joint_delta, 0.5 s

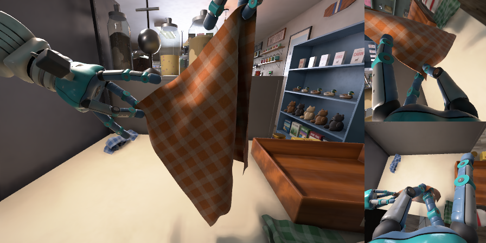R joints 126 52 -89 126 73 -68 -117, 432 -44 415, 74 21 -64, -38 -66 -65, 0, tips 0 -6 125, 83 0 119, 0 2 126, -75 0 122. L joints 106 76 -122 126 -141 -8 -66, 422 138 252, 30 -81 -51, -92 -10 -38, 0, tips 0 2 124, 78 0 121, 0 -6 127, -76 0 122. Torso joints 526. Base. Head 9 17. Camera 168 14 316, 94 14 -30, 15 -99 0

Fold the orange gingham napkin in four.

R485492500493522496627500t500519488i501500499m500473483r500500500 L646519404557503607522500t500483489i500500500m500527483r500500500 T501
